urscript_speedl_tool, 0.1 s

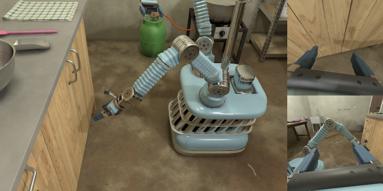R 59 628 1430, 21 7 -98, -97 -13 -22, 94. L -209 959 982, -75 64 16, 33 16 93, 94. Camera 1490, 1 65 76, 100 -1 0

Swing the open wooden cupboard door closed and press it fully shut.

halt
